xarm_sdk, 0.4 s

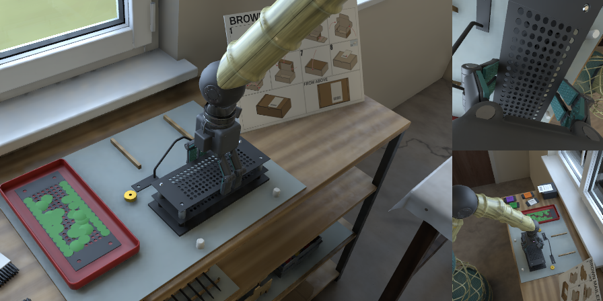R 675 -231 69, 0 0 -100, -98 22 0, 99. Base. Camera 283 406 798, 37 -65 -66, -82 -57 9
arm.set_servo_cartesian([674.6, -231.4, 69.4, 179.8, 0.2, -102.7])
arm.set_gripper_position(752)
base.move(0.0, 0.0, 0.0)

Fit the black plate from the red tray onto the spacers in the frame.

arm.set_servo_cartesian([674.7, -231.1, 60.5, 179.9, 0.2, -102.7])
arm.set_gripper_position(677)
